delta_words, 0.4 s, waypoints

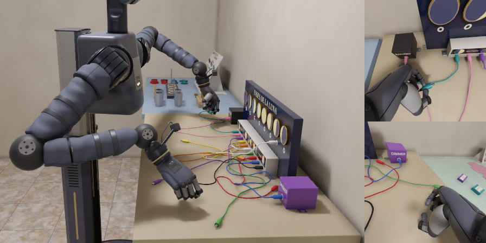R 34 532 977, 24 94 24, 72 0 -70, 10, tips 17 29 107, 18 65 107, 7 43 74, -10 40 66, -21 39 59. L 142 485 1703, -20 86 -46, -80 -42 -43, 0, tips 18 -35 106, 18 -56 108, 7 -45 62, -10 -42 56, -22 -41 51. Base. Camera 558, 1 30 96, 100 -2 0

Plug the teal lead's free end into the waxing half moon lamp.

R right 0 close 1t499500500i500500500m500500500r500500500l500500499 L right 30 up 13 near 78 tipnear 6 ccw 30 tipleft 7 close 1t503477485i506523481m500500501r500500500l500500500 B500500500
